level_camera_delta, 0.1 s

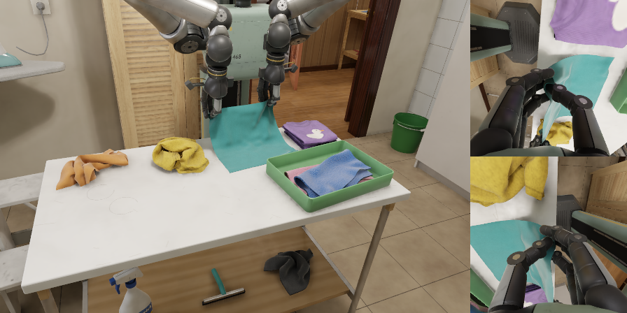R -62 455 1041, -10 97 23, -39 -25 89, 0, tips 0 -2 144, 23 -5 144, 0 12 150, -23 -5 144. L 133 443 1121, -4 100 9, 41 10 -91, 0, tips 0 3 142, 23 0 144, 0 -12 148, -23 0 144. Base. Camera 1374, 2 51 86, 100 -3 0

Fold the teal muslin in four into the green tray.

R502500498499500500501t500510495i500500500m500484494r500500500 L501500499t500493496i500500500m500512496r500500500 B500500500
